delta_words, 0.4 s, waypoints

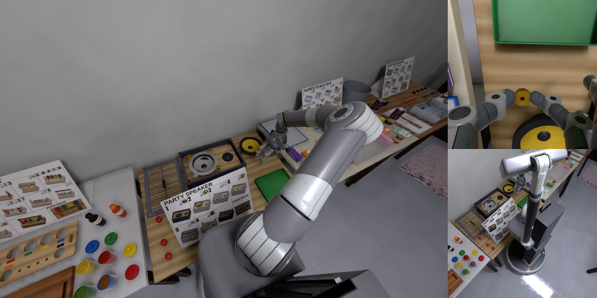R 311 815 641, -1 100 -1, -93 -1 -37, 20, tips 0 -23 175, 30 96 176, 0 21 178, -30 95 176. Base. Camera 940, 0 77 64, 100 0 0

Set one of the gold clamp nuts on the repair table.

R right 4 down 83 away 2 tipaway 1 close 15t500511497i500500500m500483494r500500500
